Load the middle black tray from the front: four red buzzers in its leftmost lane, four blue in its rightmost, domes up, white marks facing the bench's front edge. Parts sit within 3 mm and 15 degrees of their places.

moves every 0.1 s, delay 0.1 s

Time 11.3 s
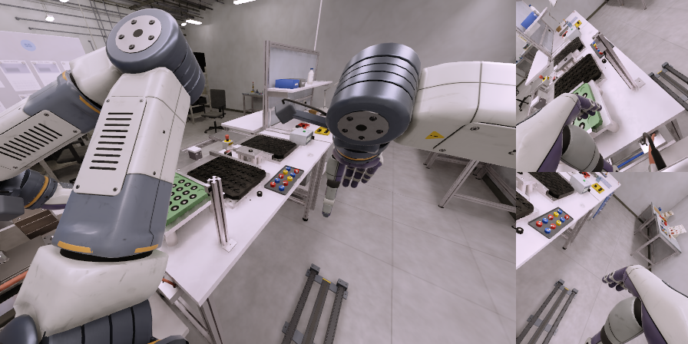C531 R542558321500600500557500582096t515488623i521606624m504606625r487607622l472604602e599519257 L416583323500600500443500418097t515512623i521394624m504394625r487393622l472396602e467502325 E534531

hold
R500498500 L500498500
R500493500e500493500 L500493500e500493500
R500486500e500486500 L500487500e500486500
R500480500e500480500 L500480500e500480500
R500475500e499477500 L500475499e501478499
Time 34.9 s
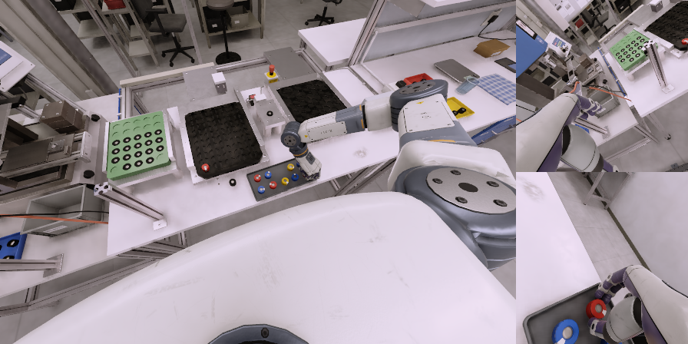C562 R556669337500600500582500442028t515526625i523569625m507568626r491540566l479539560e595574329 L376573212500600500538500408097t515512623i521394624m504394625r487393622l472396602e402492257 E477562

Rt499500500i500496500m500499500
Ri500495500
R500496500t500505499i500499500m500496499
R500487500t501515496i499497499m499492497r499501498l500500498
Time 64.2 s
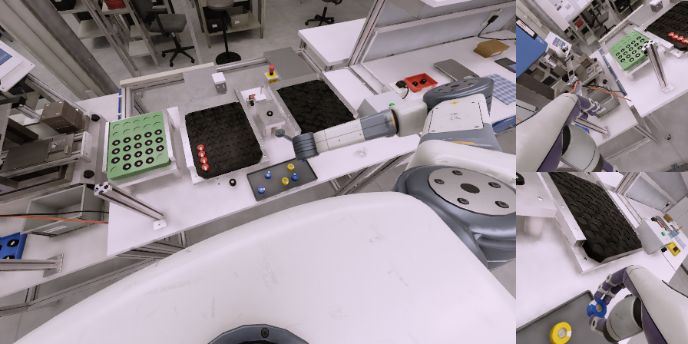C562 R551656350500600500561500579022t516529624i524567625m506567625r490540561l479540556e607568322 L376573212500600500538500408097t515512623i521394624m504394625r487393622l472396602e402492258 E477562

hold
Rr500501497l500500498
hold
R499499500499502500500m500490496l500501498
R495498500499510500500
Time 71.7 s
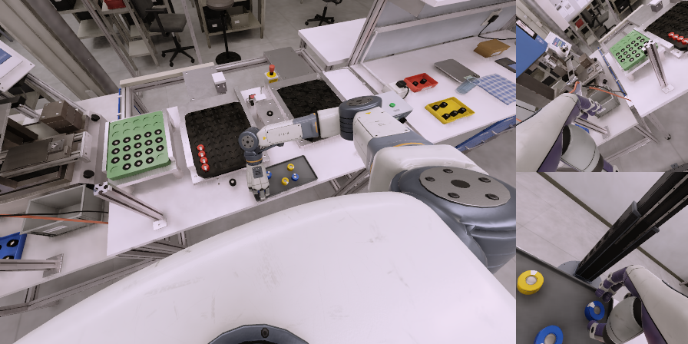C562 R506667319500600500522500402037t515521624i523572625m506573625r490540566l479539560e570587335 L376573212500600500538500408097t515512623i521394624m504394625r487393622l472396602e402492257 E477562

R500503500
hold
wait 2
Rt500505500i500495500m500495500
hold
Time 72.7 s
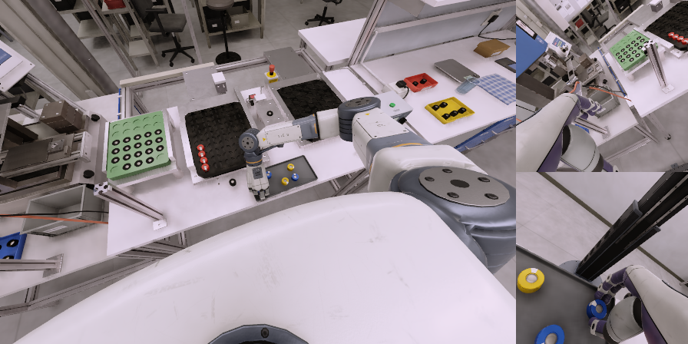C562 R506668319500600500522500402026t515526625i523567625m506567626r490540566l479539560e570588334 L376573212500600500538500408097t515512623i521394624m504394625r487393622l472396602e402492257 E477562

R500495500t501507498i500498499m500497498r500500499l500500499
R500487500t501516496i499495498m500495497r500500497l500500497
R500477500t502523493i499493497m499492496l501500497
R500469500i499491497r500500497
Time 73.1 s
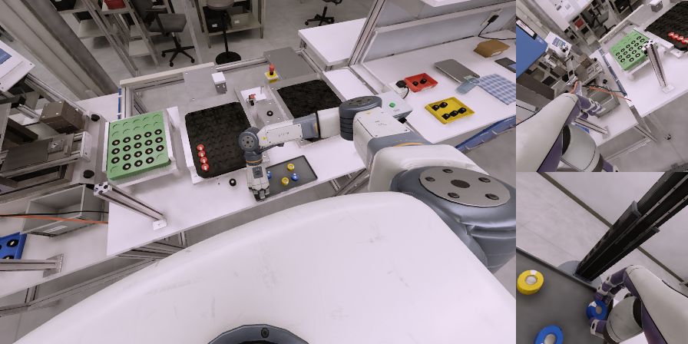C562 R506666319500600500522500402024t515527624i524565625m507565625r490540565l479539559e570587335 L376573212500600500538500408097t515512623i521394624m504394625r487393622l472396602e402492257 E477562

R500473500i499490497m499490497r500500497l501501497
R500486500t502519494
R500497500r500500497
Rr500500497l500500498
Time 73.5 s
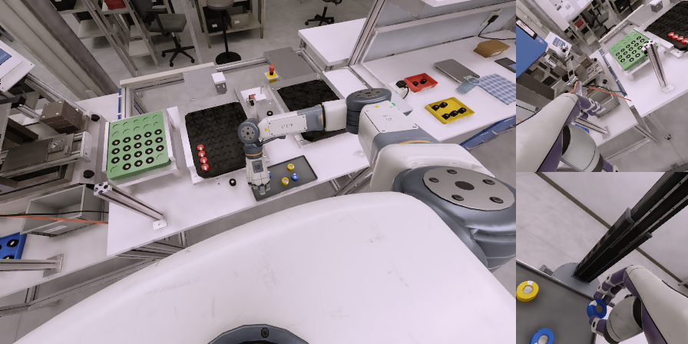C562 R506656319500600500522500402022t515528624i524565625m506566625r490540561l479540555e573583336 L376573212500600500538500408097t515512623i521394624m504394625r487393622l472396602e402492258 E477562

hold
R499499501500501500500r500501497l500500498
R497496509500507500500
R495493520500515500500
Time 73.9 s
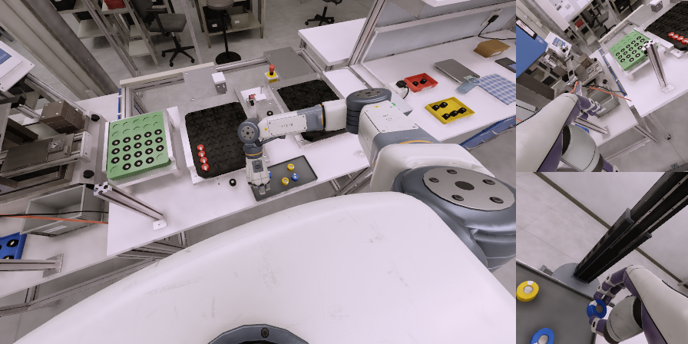C562 R506656319500600500521500402022t515528624i524565625m506566625r490540558l479540553e573583336 L376573212500600500538500408097t515512623i521394624m504394625r487393622l472396602e402492257 E477562

R492492534500524500500m500490496r499501499l500501499
R490492543500531500500
R488493548500536500500e508493500
R488494551500538500500r500502499l500501499
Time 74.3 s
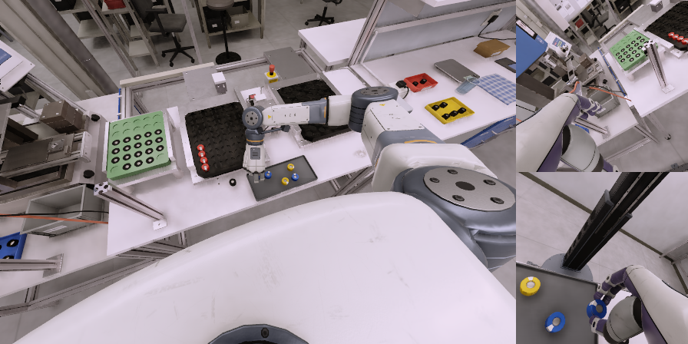C562 R503653331500600500491500400022t515528624i524565625m506566625r490541557l478541552e575581336 L376573212500600500538500408097t515512623i521394624m504394625r487393622l472396602e402492257 E477562

R487494552501539500500
R488496551501539500500
R488498547501536501500
R489501542501532501500
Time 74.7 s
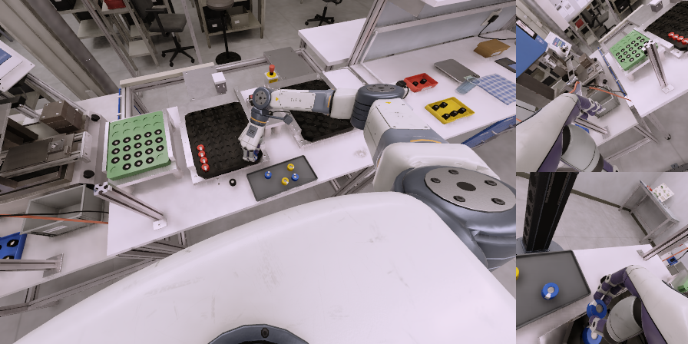C562 R498651352501600500440500420022t515528624i524565625m506566625r490543556l478542551e576579336 L376573212500600500538500408097t515512623i521394624m504394625r487393622l472396602e402492257 E477562

R492505532501524500500
R495507521501516500500
R497505510501508500500
hold
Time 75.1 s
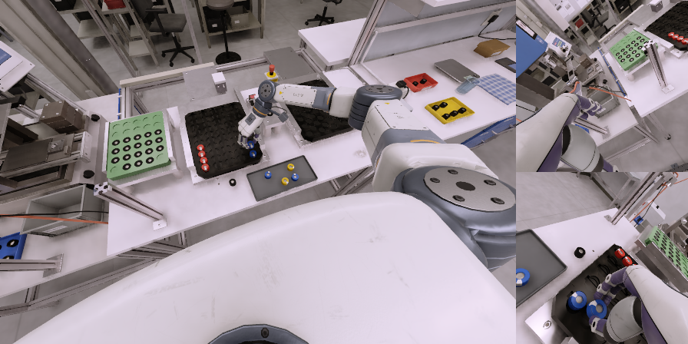C562 R495652366500600500416500446022t515528624i524565625m506566625r490543556l478542551e575580336 L376573212500600500538500408097t515512623i521394624m504394625r487393622l472396602e402492257 E477562

hold
hold
R500507500500498500500
R500513500500497500500
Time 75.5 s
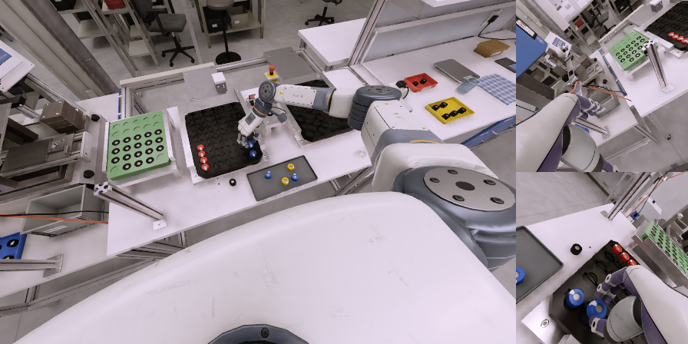C562 R495653367500600500414501448022t515528624i524565625m506566625r490543556l478542551e575580336 L376573212500600500538500408097t515512623i521394624m504394625r487393622l472396602e402492258 E477562

R500514499
R500511500
R500509500
R500507500
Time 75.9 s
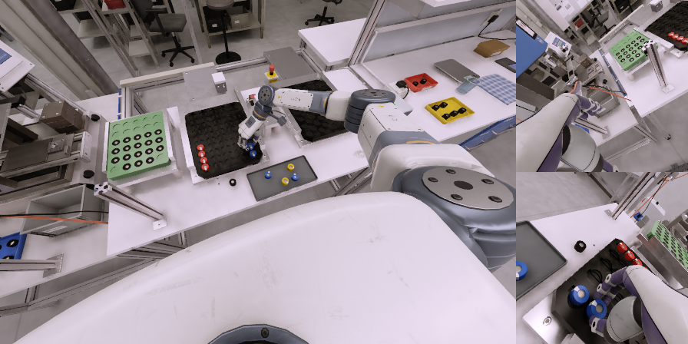C562 R495658367500600500416500446022t515528624i524565625m506566625r490543556l478542551e573583336 L376573212500600500538500408097t515512623i521394624m504394625r487393622l472396602e402492257 E477562

hold
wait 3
Rt501514496i498492498m500493497
Rt500505499i499497499m500497499
Rt500499500i500501500m500501500
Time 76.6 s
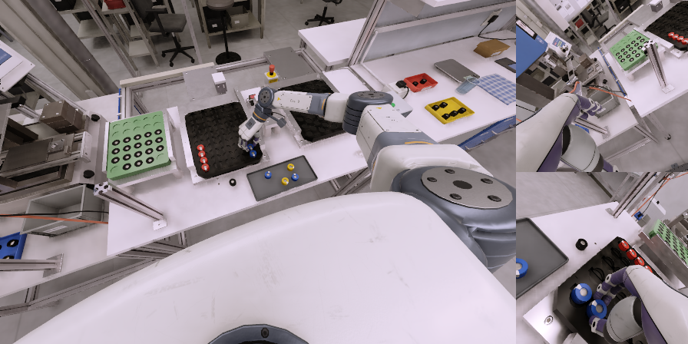C562 R495659367500600500416500446022t515528624i524565625m506566625r490543556l478542551e573584336 L376573212500600500538500408097t515512623i521394624m504394625r487393622l472396602e402492258 E477562

Rt500497500i501503500m500503500
Rt500495500i501505500m500505500
Rt500494500i500507500m500507500r500498504l500499504
Ri499507500m500506500r500499504l500499503
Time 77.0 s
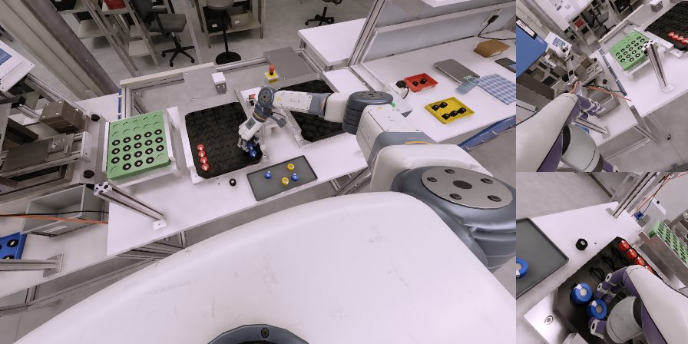C562 R495659367500600500416501446028t515525624i525568625m506568625r490543556l478542551e573584336 L376573212500600500538500408097t515512623i521394624m504394625r487393622l472396602e402492258 E477562

Rt500496500i499506500m500505500r500498507l501498506
R500499500t500499500l501499503
R500492499500499500500t500501500r500500504l500500503
R501484498500495500500t500505500i500499500m500499500r500500503l500500503
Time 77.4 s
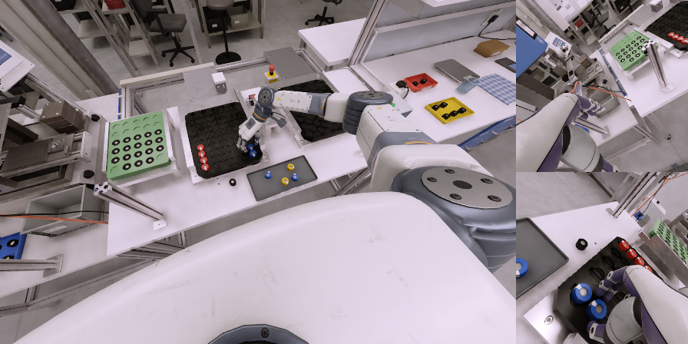C562 R495659367500600500416500446040t515520624i524575625m506574625r490541562l479540556e573584336 L376573212500600500538500408097t515512623i521394624m504394625r487393622l472396602e402492258 E477562

R505483493500482500500t501509499i500496500m500496499r500500501l501500501
R509488487500469500500t500501500i500500501m500499500r500499502l501499502
R511494481499458500500t500504499i500498500m500497500r500499500l501500500
R512497480499453500500t500495501m500500501r500500501l500500501
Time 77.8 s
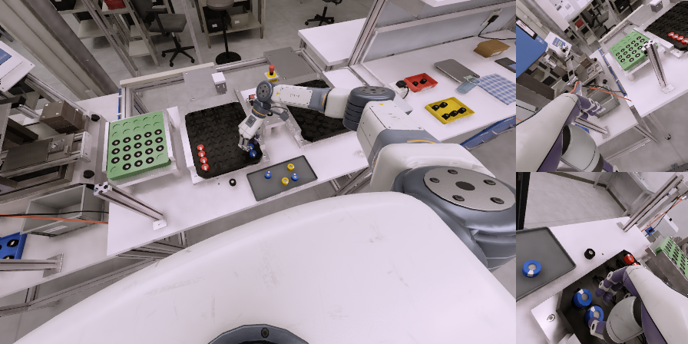C562 R497654364500600501430501428031t515526624i524573625m506572624r490540565l479539558e572581337 L376573212500600500538500408097t515512623i521394624m504394625r487393622l472396602e402492258 E477562

R513500479500451499500l500500501
R513502478500450499500
R513503478499451499500t500498500
R514504479499451499500
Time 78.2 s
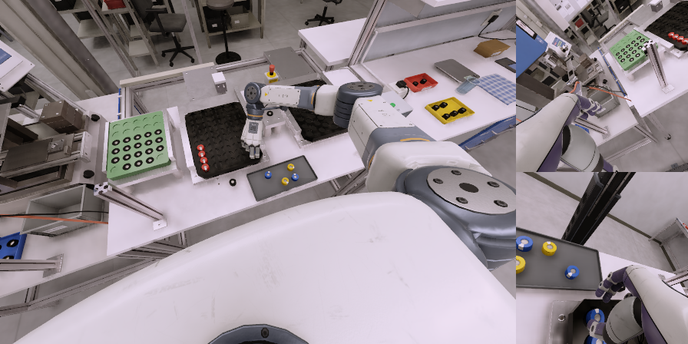C562 R502653355500600501490501400035t515522625i524572625m506572625r490540566l479539560e564580339 L376573212500600500538500408097t515512623i521394624m504394625r487393622l472396602e402492257 E477562

R514504479500450499500
R513505479500451500500
R513507478500451499500e494493503
R513508478500451499500
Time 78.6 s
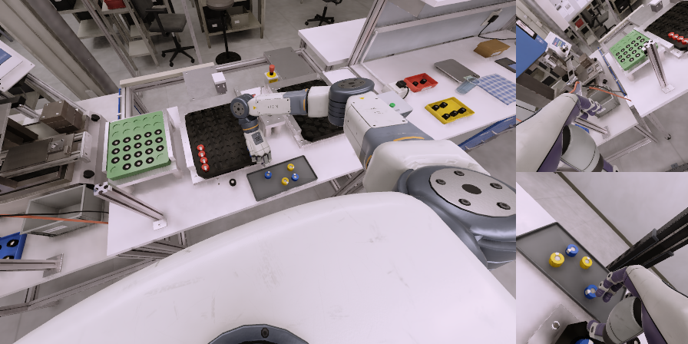C562 R507655347499600500556501417036t515521624i524572625m506572625r490540566l479539560e561578340 L376573212500600500538500408097t515512623i521394624m504394625r487393622l472396602e402492257 E477562

R512509480500454499500
R511511482499459499500
R508512487499470500500
R506512491500480500500
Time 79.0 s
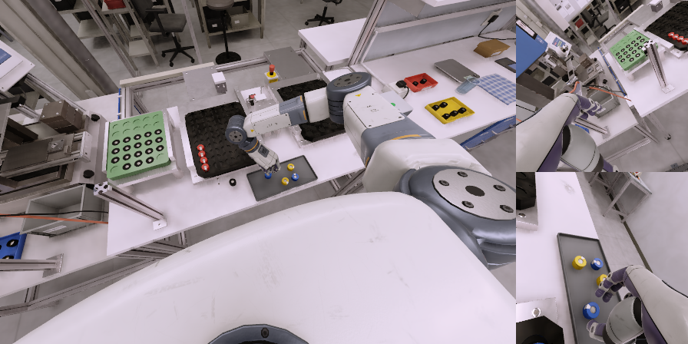C562 R512658339500600500595500469036t515521624i524572625m506572625r490540566l479539560e559576341 L376573212500600500538500408097t515512623i521394624m504394625r487393622l472396602e402492258 E477562

R503509495500490500500
hold
hold
hold
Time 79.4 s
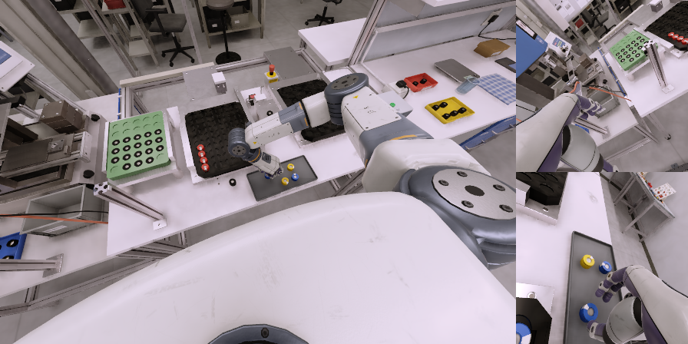C562 R514662336500600500599500487036t515521624i524572625m506572625r490540566l479539560e559577341 L376573212500600500538500408097t515512623i521394624m504394625r487393622l472396602e402492257 E477562

R500506500
R500512500
R500514500
R500512500
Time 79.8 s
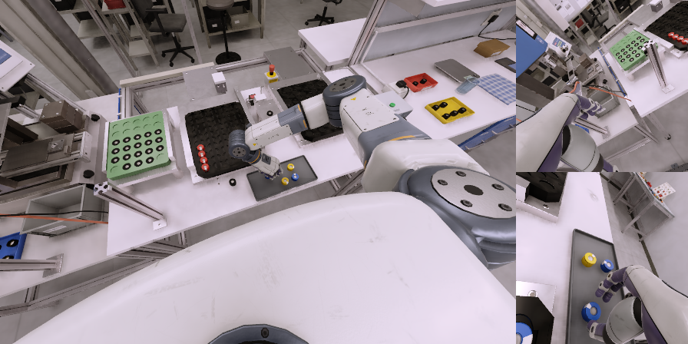C562 R514665336500600500599500486036t515521624i524572625m506572625r490540566l479539560e558578340 L376573212500600500538500408097t515512623i521394624m504394625r487393622l472396602e402492258 E477562

R500509500
R500506500
hold
hold
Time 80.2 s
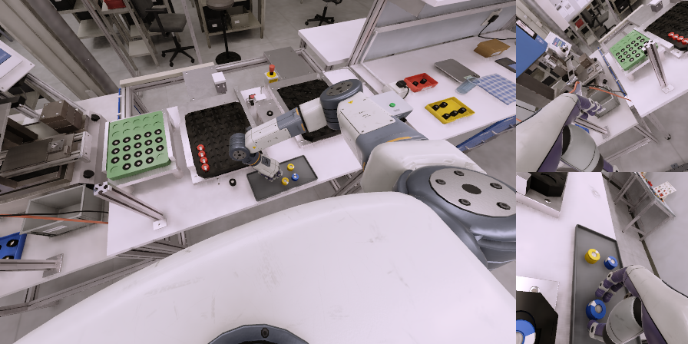C562 R514668336500600500599500486036t515521624i524572625m506572625r490540566l479539560e557580340 L376573212500600500538500408097t515512623i521394624m504394625r487393622l472396602e402492258 E477562

hold
Rt500505500i500496500m500495500
hold
Rt500505500m500495500
Rt500504500i500496500m500495500
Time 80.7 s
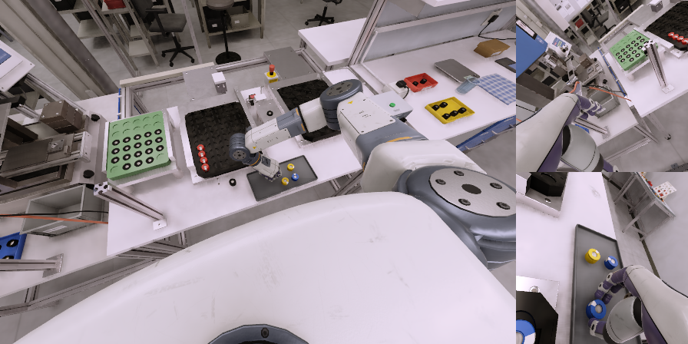C562 R514668336500600500599500486028t515525624i524569625m506568625r490540566l479539560e557581339 L376573212500600500538500408097t515512623i521394624m504394625r487393622l472396602e402492257 E477562

Rt500504500m500495500
Rt500499500i500496501m500499500
R500495500t500503499i500499500m500498499
R500487500t501512497i499497499m500495498r500500498l500500498
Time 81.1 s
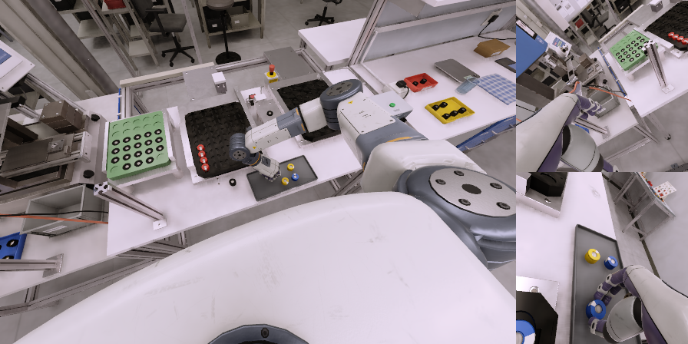C562 R514668336500600500599500486026t515525625i524566626m506566626r490540566l479539560e557581340 L376573212500600500538500408097t515512623i521394624m504394625r487393622l472396602e402492258 E477562

R500478501t501520494i499494497m500491496r500500497
R500470500t502521494i499492497m500490496l501500497e505482505
R500472500i499491497m499489496r500500497l501501497e501479506
R500484500i499491498r500500497
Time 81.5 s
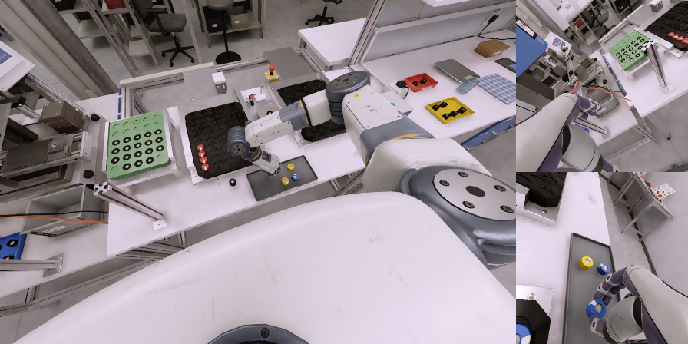C562 R514659336500600500599500486022t516528624i524566625m507565625r490540563l479539557e559576341 L376573212500600500538500408097t515512623i521394624m504394625r487393622l472396602e402492257 E477562

Rt501519494l500500498
Rr500500497l500500498
hold
R499500501500501500500r500501497l500501498
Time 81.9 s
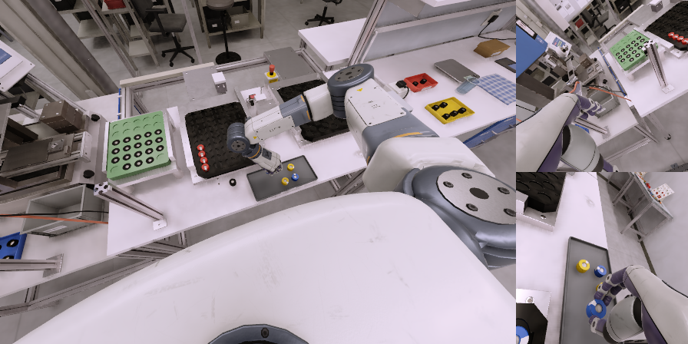C562 R514656336500600500599500486022t516528624i524566625m506565625r490540560l479540554e559573342 L376573212500600500538500408097t515512623i521394624m504394625r487393622l472396602e402492257 E477562

R497498505500508500500
R494495510500518500500r500501498l500501498
R491494516500529500500
R488494521500537500500
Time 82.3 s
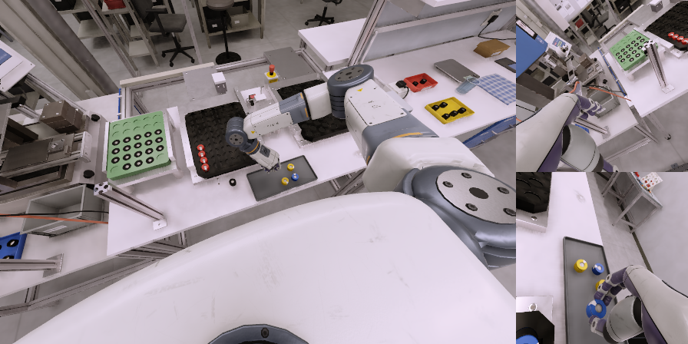C562 R512655339500600500595500470022t516528624i524566625m506565625r490541557l478541552e559573342 L376573212500600500538500408097t515512623i521394624m504394625r487393622l472396602e402492258 E477562

R486495524500542500500r499501499l500501499
R486495525500545500500
R486495525500546500500
R486496525500546500500
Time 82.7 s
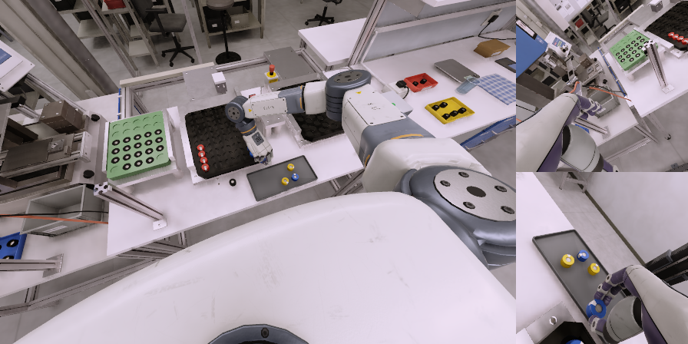C562 R507653348500600500561500421022t516528624i524566625m506565625r490542556l478542551e558575341 L376573212500600500538500408097t515512623i521394624m504394625r487393622l472396602e402492257 E477562

R485497525501546500500
R485497526501546501500
R486497526501546501500
R486498525500546501500
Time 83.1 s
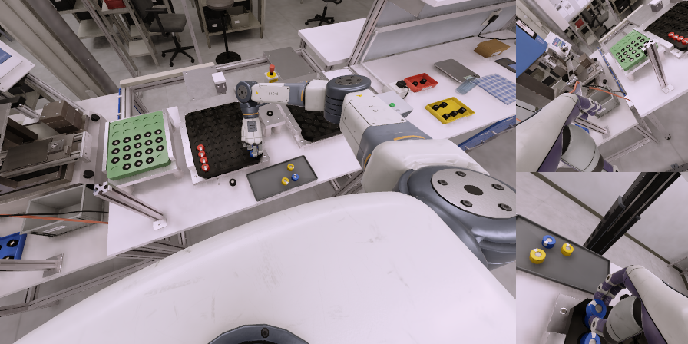C562 R501651359501600500500500400022t516528624i524566625m505565625r490542556l478542551e558577341 L376573212500600500538500408097t515512623i521394624m504394625r487393622l472396602e402492257 E477562

R486499525501546501500
R486499525501545500500
R487500523501542500500
R488502521501537501500
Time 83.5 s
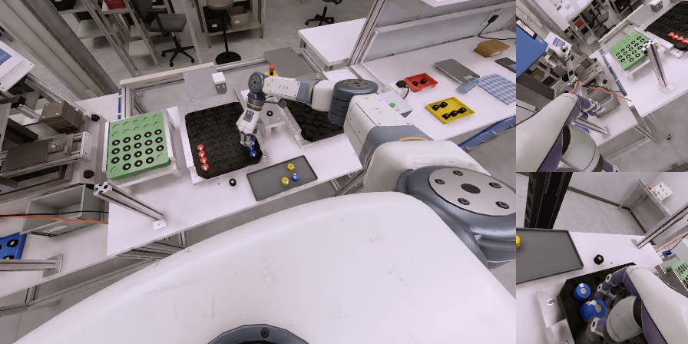C562 R495651369501600499440500420022t516528624i524566625m505565625r490542556l478542551e562579340 L376573212500600500538500408097t515512623i521394624m504394625r487393622l472396602e402492257 E477562

R491504516501528501500
R494506510501519501500t500519494r500501499
R497505505501510500500
hold
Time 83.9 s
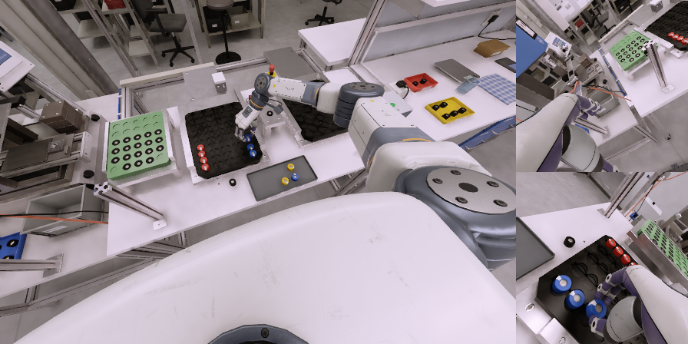C562 R492653375500600499415500447022t515528624i524566625m505565625r490542556l478542551e566580339 L376573212500600500538500408097t515512623i521394624m504394625r487393622l472396602e402492257 E477562

hold
hold
hold
R500506500500498500500
R501512500500497500500
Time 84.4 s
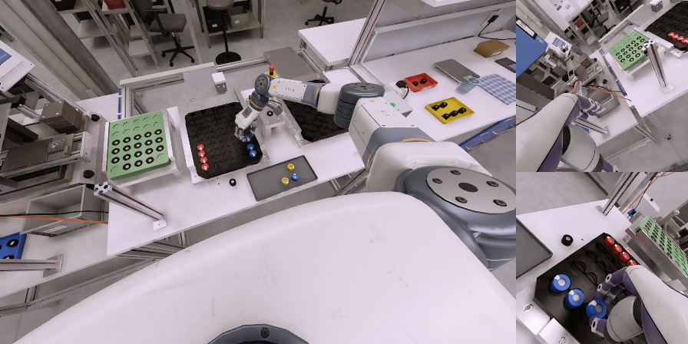C562 R492653376500600500415500448022t515528624i524566625m505565625r490543556l478542551e566580339 L376573212500600500538500408097t515512623i521394624m504394625r487393622l472396602e402492257 E477562

R500514499
R500511500
R500509500
R500507500
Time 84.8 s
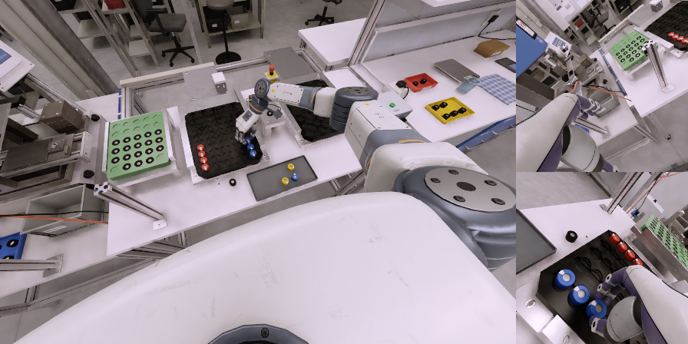C562 R492658375500600500416500446022t515528624i524566625m505565625r490543556l478542551e564582338 L376573212500600500538500408097t515512623i521394624m504394625r487393622l472396602e402492257 E477562

hold
hold
hold
hold
Rt501514496i499493498m501492497
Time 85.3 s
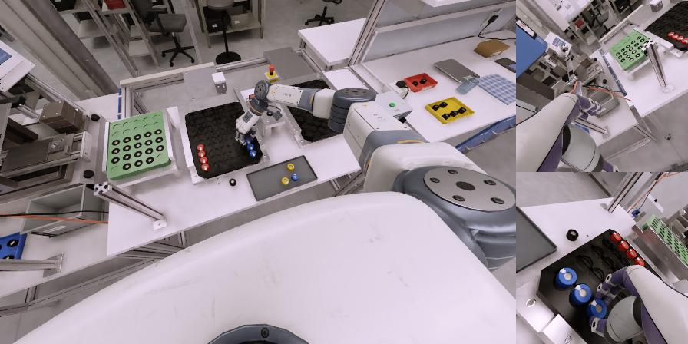C562 R492659375500600500416500446022t515528624i524566625m505565625r490543556l478542551e563583338 L376573212500600500538500408097t515512623i521394624m504394625r487393622l472396602e402492258 E477562

Rt500505499i500498499m500497499
Rt500499500i500501500m500501500
Rt500497500i500504500m499503500
Rt500496500i500505500m500505500
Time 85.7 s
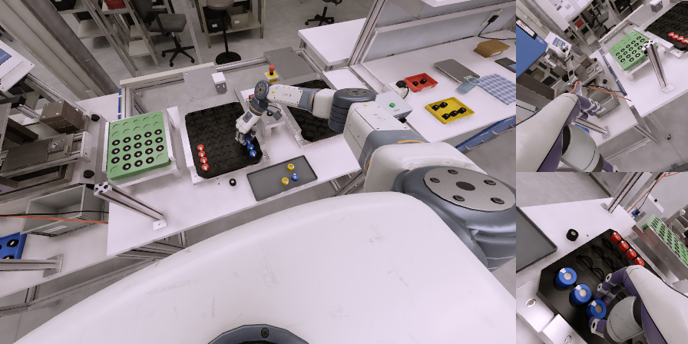C562 R492659375500600500416500446025t515526624i524567625m506566625r490543556l478542551e563583338 L376573212500600500538500408097t515512623i521394624m504394625r487393622l472396602e402492258 E477562

Rt500495500i500506500m500508500r500498504l501498503
Rt500494500i500503500m501508500r500499504l500499503
Rt500495500r500498507l501498505
R500499500m501504500l500499503
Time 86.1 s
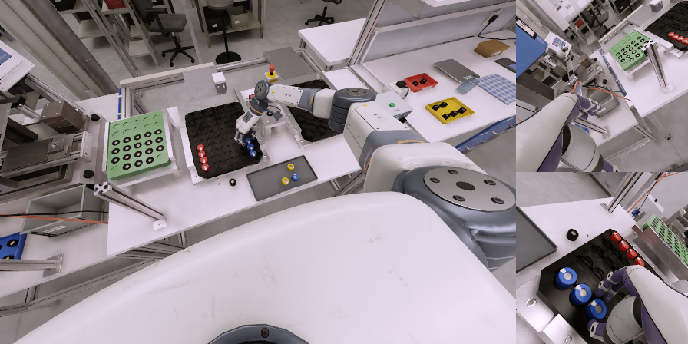C562 R492659375500600500416500446037t515521624i524572625m506573625r490541559l478541554e563583338 L376573212500600500538500408097t515512623i521394624m504394625r487393622l472396602e402492258 E477562

R501492499500499500500t500501500r500500504
R503484498500496500500m500499500r500500502l500500502
R512483491500486500500m500497500r500500502
R522488482500474500500r500500502
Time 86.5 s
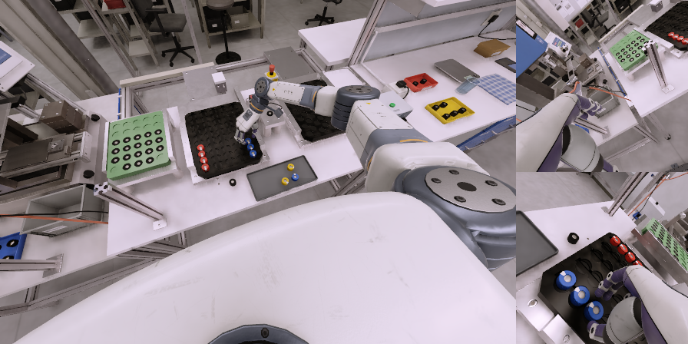C562 R493655375500600500418500442038t515521624i524572625m507575625r490541564l478540557e565582338 L376573212500600500538500408097t515512623i521394624m504394625r487393622l472396602e402492257 E477562

R531494475500465500500r500500502l500500502
R535498472500460500500
R537500471499458500500l501500501
R537501470499458499500e511492500
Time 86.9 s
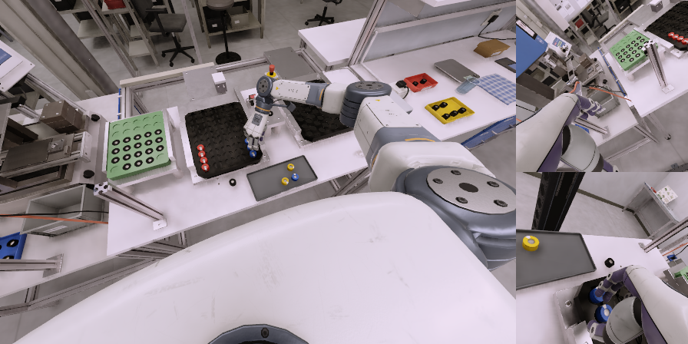C562 R505653364500600501456501410036t515521624i524572625m507573625r490540566l478540559e569579338 L376573212500600500538500408097t515512623i521394624m504394625r487393622l472396602e402492257 E477562

R537503470499458499500l501499501
R537504470499457499500
R537505470499457499500
R537505470499457499500
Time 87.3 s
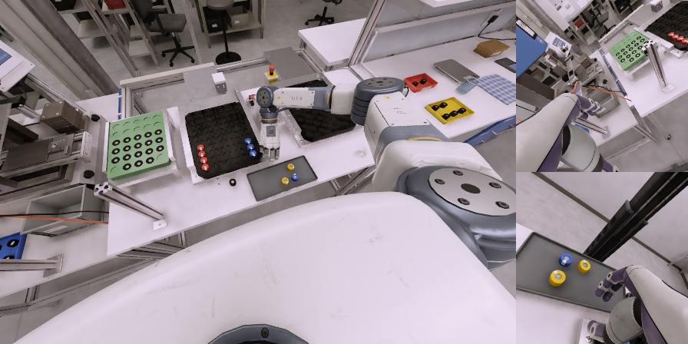C562 R520654352500600501514501401037t515521624i524572625m507573625r490540566l479539560e575576338 L376573212500600500538500408097t515512623i521394624m504394625r487393622l472396602e402492257 E477562

R537507470499457500500
R537509470500458500500
R534510472500462499500
R530511475500466499500
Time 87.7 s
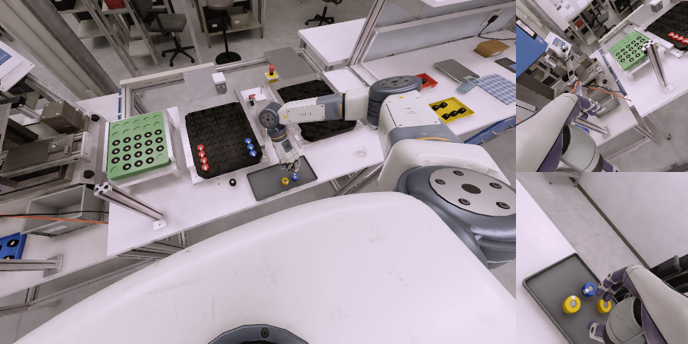C562 R535657340499600501567501425037t515521624i524572625m507573625r490540566l479539560e583575335 L376573212500600500538500408097t515512623i521394624m504394625r487393622l472396602e402492257 E477562

R522512482499474499500
R514512489499483499500
R507508495500492500500
R502503498500497500500
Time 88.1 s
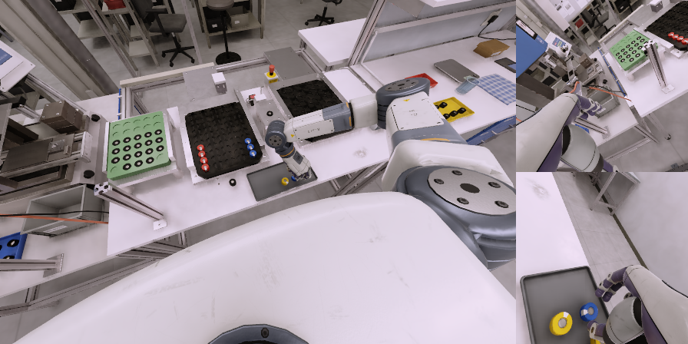C562 R543662333500600500587500451037t515521624i524572625m507573625r490540566l479539560e588575333 L376573212500600500538500408097t515512623i521394624m504394625r487393622l472396602e402492258 E477562

hold
R500500500
hold
R500504500
R500510500
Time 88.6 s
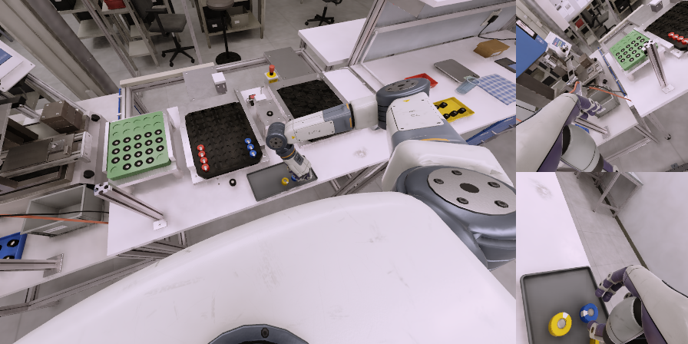C562 R543662333500600500588500452037t515521624i524572625m507573625r490540566l479539560e588575333 L376573212500600500538500408097t515512623i521394624m504394625r487393622l472396602e402492257 E477562

R500513500
R500513500e495502502
R500510500e495502502
R499507500
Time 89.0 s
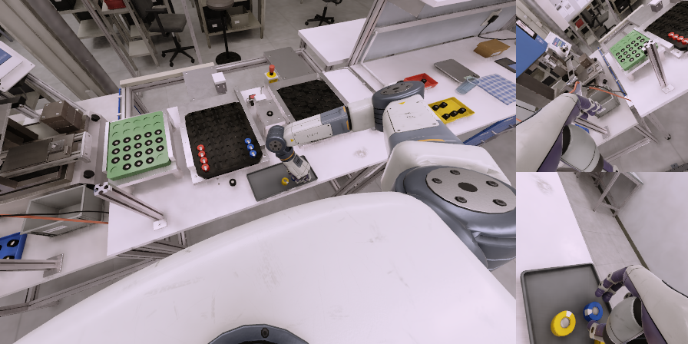C562 R543667333500600500588500452037t515521624i524572625m507573625r490540566l479539560e587577333 L376573212500600500538500408097t515512623i521394624m504394625r487393622l472396602e402492257 E477562

R500504500
R500502500
hold
hold
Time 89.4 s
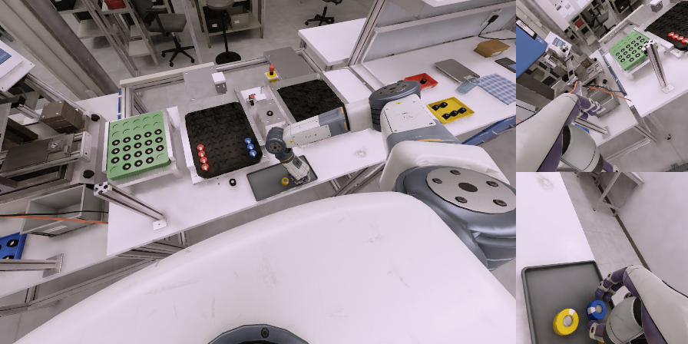C562 R543668333500600500588500452037t515521624i524572625m507573625r490540566l479539560e586577333 L376573212500600500538500408097t515512623i521394624m504394625r487393622l472396602e402492258 E477562

hold
Rt500504500i500496500m500495500
hold
Rt500504500i500496500m500495500
Rt500504500i500496500m500495500
Ri500496500m500495500
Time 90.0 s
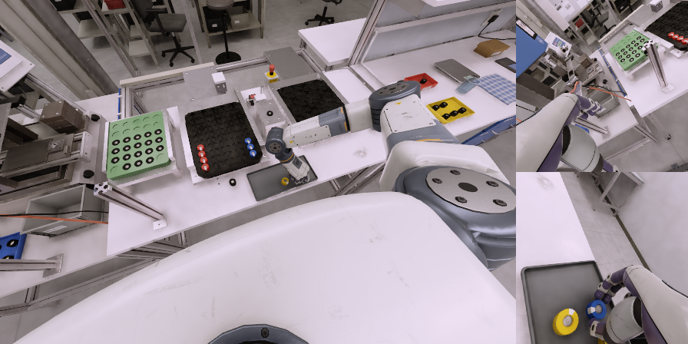C562 R543668333500600500588500452028t515525624i524568625m507568625r490540566l479539560e586577333 L376573212500600500538500408097t515512623i521394624m504394625r487393622l472396602e402492258 E477562

Rt500504500i500496500m500495500
R500495500t500499500i500498500m500501500
R500487500t501508498i499498499m500497498r500500499l500500499
R500478500t501516496i499495498m499494497r500500497l500500497
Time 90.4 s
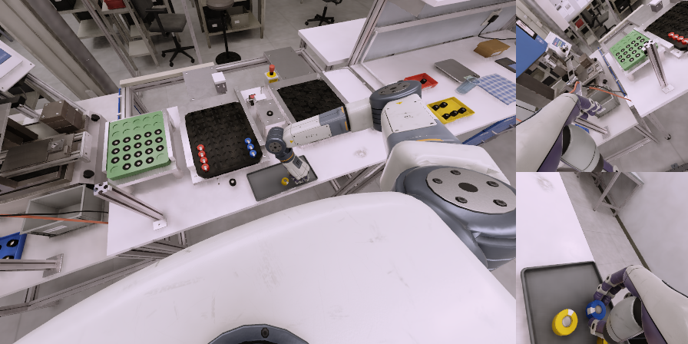C562 R543667333500600500588500452026t515525625i524565625m507566626r490540566l479539560e586577333 L376573212500600500538500408097t515512623i521394624m504394625r487393622l472396602e402492257 E477562

R500470500t502521494i498492498m499490497l501500497
R500472500m499491497r500500497
R500485500i499491498m500490497r500500497l501501497
Ri499490497m500490496
